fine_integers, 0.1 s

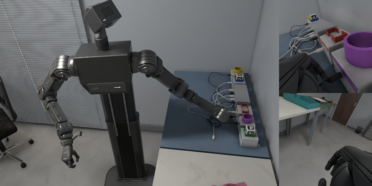R 314 -198 106, 6 34 -94, 98 -17 0, 10, tips 14 23 91, 14 56 92, 5 37 62, -8 34 55, -18 33 50. L -38 717 33, 7 43 -90, 99 -16 -1, 0, tips 13 -32 89, 16 -44 92, 6 -38 53, -8 -35 48, -18 -35 43. Base. Camera 1147 277 1152, -81 -9 -58, -5 99 -9
31368,-19788,10588,-22129,-18567,-3951,1036,1417,2314,9069,1439,5561,9160,538,3659,6224,-810,3371,5539,-1832,3320,4965,-3817,71690,3257,-21360,-18132,-4880,0,1269,-3156,8940,1588,-4414,9168,571,-3752,5325,-823,-3468,4785,-1828,-3451,4340,0,0,0

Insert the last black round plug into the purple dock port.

31414,-19569,10608,-22141,-18573,-3925,1039,1431,2322,9139,1425,5567,9161,537,3670,6236,-830,3395,5466,-1812,3322,4941,-3807,71650,3263,-21343,-18187,-4860,434,1469,-2456,9140,1488,-5414,9168,471,-3652,6125,-823,-3368,5485,-1728,-3252,4940,11,49,-6
